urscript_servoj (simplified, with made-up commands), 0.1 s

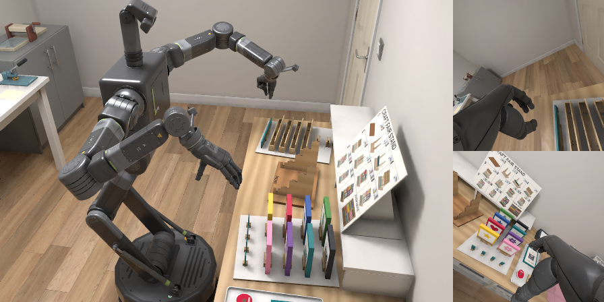R joints -15 85 43 118 83 -83 24, 373 -426 363, 0 0 -100, 100 1 0, 96, tips 15 -12 123, 21 106 124, 4 106 125, -13 107 122, -28 104 102. L joints 102 49 -114 87 77 -109 147, 461 417 217, 1 6 -100, 38 -92 -5, 20, tips 15 -29 124, 24 -64 126, 6 -64 125, -10 -40 66, -22 -39 60. Torso joints 375. Base. Camera 561 -1368 1128, -14 81 -57, 99 16 -1
right: servoj([-0.2647, 1.4922, 0.7456, 2.0509, 1.4532, -1.4427, 0.4239])
right: rq_move(0)
right: set_thumb([0.015, -0.012, 0.123])
right: set_index([0.021, 0.106, 0.124])
right: set_middle([0.004, 0.106, 0.125])
right: set_ring([-0.013, 0.107, 0.122])
right: set_little([-0.028, 0.104, 0.102])
left: servoj([1.7866, 0.8493, -1.9902, 1.5217, 1.3375, -1.9055, 2.5732])
left: rq_move(202)
left: set_thumb([0.015, -0.029, 0.124])
left: set_index([0.024, -0.064, 0.126])
left: set_middle([0.006, -0.064, 0.125])
left: set_ring([-0.010, -0.040, 0.066])
left: set_little([-0.022, -0.039, 0.060])
set_torso([0.375])
set_base([0.000, 0.000, 0.0000])

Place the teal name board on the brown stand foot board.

right: servoj([-0.2637, 1.4898, 0.7469, 2.0520, 1.4533, -1.4440, 0.4240])
left: servoj([1.7868, 0.8486, -1.9908, 1.5215, 1.3374, -1.9069, 2.5735])
left: rq_move(201)
left: set_thumb([0.015, -0.030, 0.124])
left: set_index([0.024, -0.065, 0.126])
set_base([0.000, 0.000, -0.0012])
